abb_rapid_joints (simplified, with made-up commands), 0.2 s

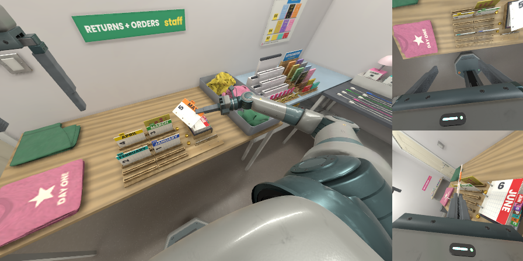R joints 24 68 -34 102 -39 43 -14, 593 -293 1009, 40 89 -24, 30 -37 -88, 2. L joints 122 37 -85 112 -56 102 -100, 461 153 1279, 0 0 -100, 0 -100 0, 128. Torso joints 740. Base. Camera 124 -38 1463, 59 -31 -75, -46 -89 0
T_ROB_R: MoveAbsJ [24.0,67.6,-33.6,102.4,-38.7,42.8,-14.5], v10, fine, tool0;
T_ROB_R: g_MoveTo 2.3;
T_ROB_L: MoveAbsJ [122.3,36.9,-84.5,112.0,-56.1,102.1,-99.8], v10, fine, tool0;
T_ROB_L: g_MoveTo 128.0;
Set_torso [739.7];
Set_base [0.0,0.0,0.0];

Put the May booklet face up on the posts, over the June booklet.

T_ROB_R: MoveAbsJ [17.2,67.5,-30.4,100.2,-31.5,38.5,-14.1], v150, fine, tool0;
T_ROB_R: g_MoveTo 0.3;
